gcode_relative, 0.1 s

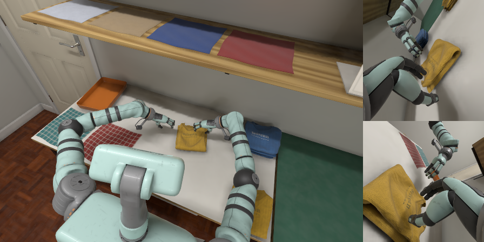R 665 -17 878, 15 30 -94, -25 93 26, 48, tips 13 9 104, 18 69 105, 3 70 105. L 614 163 879, 29 -17 -94, -30 92 -26, 48, tips 13 -9 104, 18 -69 105, 3 -70 106. Base. Camera 26 -126 1641, 64 22 -74, 38 -92 5

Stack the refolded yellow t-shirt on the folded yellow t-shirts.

T1 G91 G1 X0.0 Y0.0 Z0.0 A0.0 B0.0 C0.0 S48.3
T2 G91 G1 X0.0 Y0.0 Z0.0 A0.0 B0.0 C0.0 S48.5
